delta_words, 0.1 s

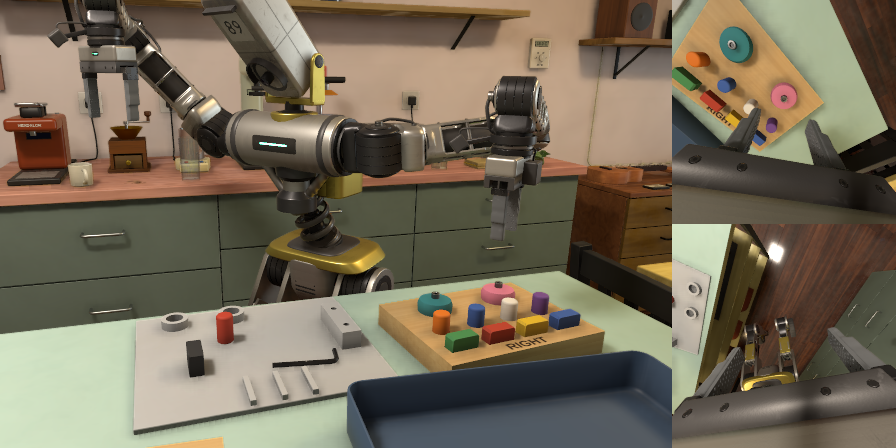R -422 85 1068, 0 100 0, -83 0 56, 110. L 277 247 868, 0 100 0, 54 1 84, 60. Base. Camera 408, 0 27 96, 100 -1 0

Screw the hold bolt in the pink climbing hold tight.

done
